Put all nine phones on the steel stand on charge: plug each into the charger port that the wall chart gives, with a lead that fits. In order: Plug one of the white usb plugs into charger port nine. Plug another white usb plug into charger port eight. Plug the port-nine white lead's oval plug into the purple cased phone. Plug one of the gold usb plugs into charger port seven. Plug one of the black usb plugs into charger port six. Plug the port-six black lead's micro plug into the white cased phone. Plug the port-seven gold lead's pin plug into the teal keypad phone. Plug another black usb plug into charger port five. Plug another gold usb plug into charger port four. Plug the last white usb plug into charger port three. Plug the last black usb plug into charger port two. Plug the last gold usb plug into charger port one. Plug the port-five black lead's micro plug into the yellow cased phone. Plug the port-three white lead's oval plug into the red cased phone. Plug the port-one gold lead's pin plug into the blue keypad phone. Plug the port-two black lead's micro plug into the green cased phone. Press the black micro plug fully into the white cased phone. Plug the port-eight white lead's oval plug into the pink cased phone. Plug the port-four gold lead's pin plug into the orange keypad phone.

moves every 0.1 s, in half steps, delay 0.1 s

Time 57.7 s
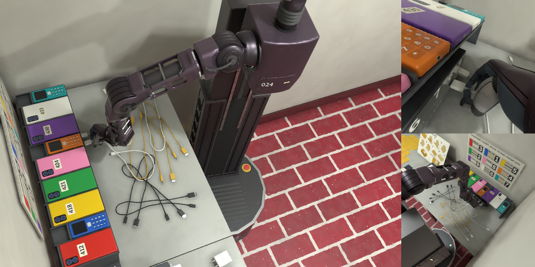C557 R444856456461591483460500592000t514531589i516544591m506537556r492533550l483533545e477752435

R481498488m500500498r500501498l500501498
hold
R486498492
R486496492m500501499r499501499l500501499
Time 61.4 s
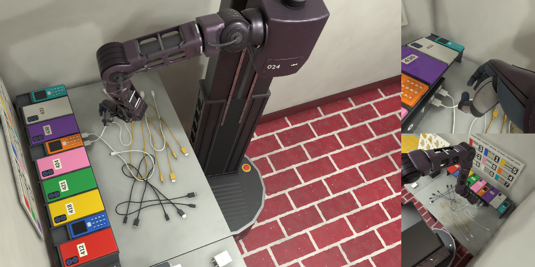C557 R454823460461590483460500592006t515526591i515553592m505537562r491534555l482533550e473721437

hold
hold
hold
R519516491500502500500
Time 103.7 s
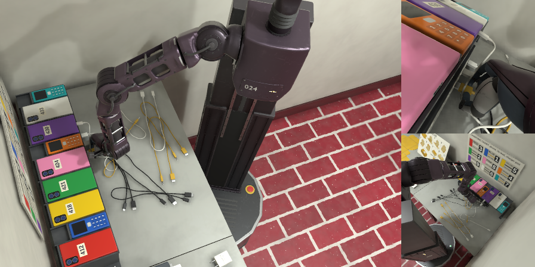C557 R446856446469595490462497593005t514526590i515550592m505538553r492536547l482535543e469752442

R496500498t501510496
R492500496500502500500t501509496i501492496
R492500496500504500500t502510495i502491495
Rt502511495i502490495
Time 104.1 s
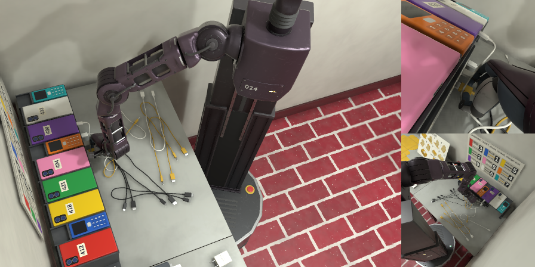C557 R445856446469595491463497593005t514526591i515550592m505538553r492536547l482535543e469752442

R494500498i502489494
hold
hold
R494500496500502500500t503514494i503488493
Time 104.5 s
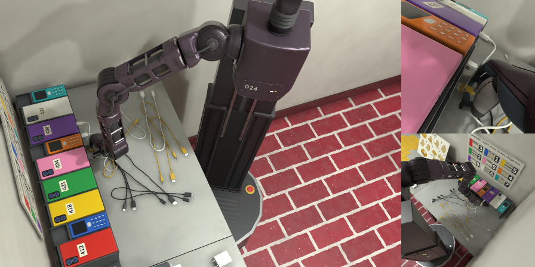C557 R445856446469595491464497593005t513526590i515550592m505538553r492536547l482535543e469752441

R490500493t503519490i504483489
R488500493500504502500t504520489i503482488
R491500489
R492502492500502500500i502481487
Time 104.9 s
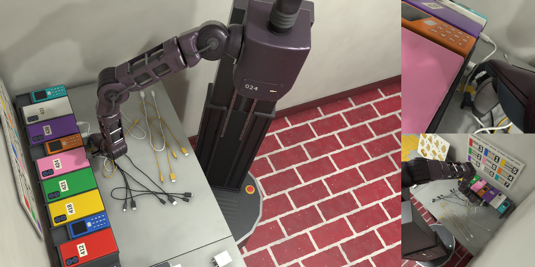C557 R444856446469595492466497594004t511528590i517551592m505538553r492536547l482535543e469752441

hold
R494502494500502500500
hold
hold
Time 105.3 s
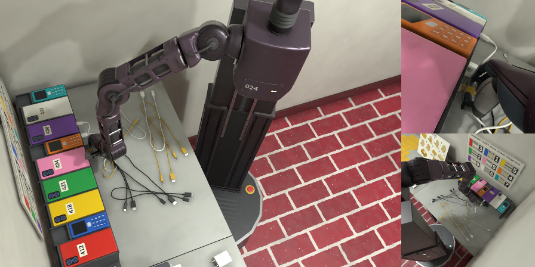C557 R444856446468595493467496594004t511528590i515551593m505538553r492536547l482535543e469752441

R492502492498502500500
R490502491
R489502489
hold
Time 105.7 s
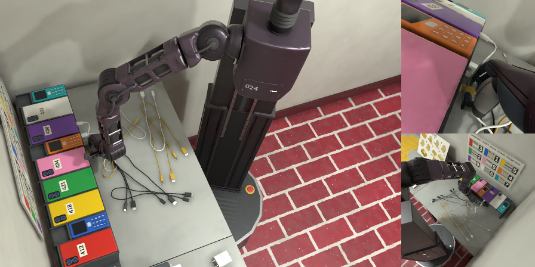C557 R444856445468595493469497595004t511528590i515551593m505538553r492536547l482535543e469752441

R489502489500500500500
hold
hold
hold
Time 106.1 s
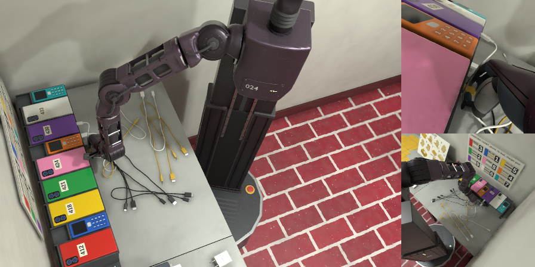C557 R443856445469595494469496595004t511528590i515551593m505538553r492536547l482535543e469753441

R498500496t506519489i504480486
R504498498t505515492i503484490m500499502r500500501l500500501
Rt504505497i501495495m500500505r500499505l500499503
R504498496t503496500i499503498m500498507l501498506
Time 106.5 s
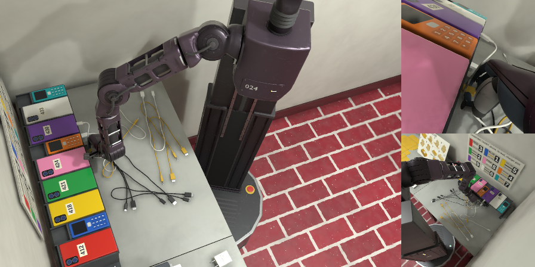C557 R444856445468595493469496595004t511528590i515551593m505538553r492536547l482535543e469752441

Rt503495501i499505499m500500506r500499506l500499504
R504498498t503494501i499505500m500500505
R512502505498496504500i499504500m500500503r500499503l500500501
R522506509494492508500t501496501l500500501
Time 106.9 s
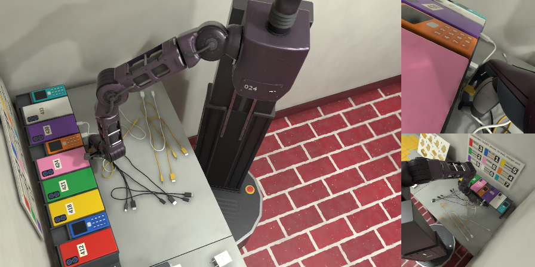C557 R444856445468595493469497595009t514524590i514556591m505537560r492534554l482533548e469752441

R523506513491488512500i500501500
R519506515489488513500t499501500i500498500l500500501
R511502511493492510500t499507498i501494498m500500498r500501498l501500500
R506500504498496504500t500511496i502490496m500500497r500500497l501500498
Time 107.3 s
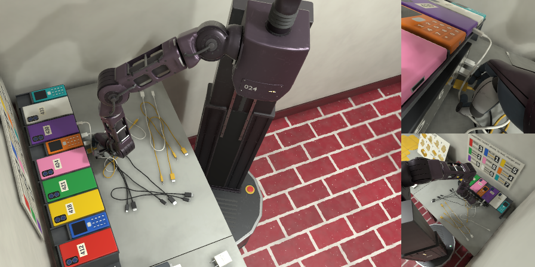C557 R447857447462591485462499592013t515521591i514557591m505537562r492533555l482533549e470753442

Rt500502500i500499500m500500501r500500501l500500501
Rt500496501i499504502m500500502
Rm500500502r500500502
Rm500500501
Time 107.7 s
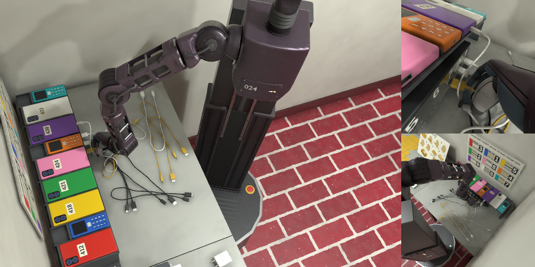C557 R448857448461591484460500592005t515527590i515553590m505536562r492533555l482533549e470754443

R502496504498500500500
R500496506
hold
hold
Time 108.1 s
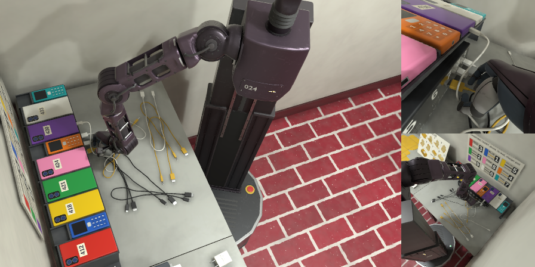C557 R448857448461591483460500592010t515523590i514556592m505536563r492534555l482533550e469753443

hold
Rt500505500i501495500
hold
Ri501495500
Ri500495500
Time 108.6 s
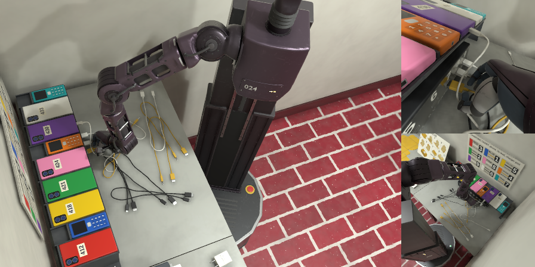C557 R448857449461591483460500592006t515526590i515553592m505536563r492534555l482533550e469753443

Ri500495500
Rt500501500i500495500
Rt500496500i501495500
Ri501495499
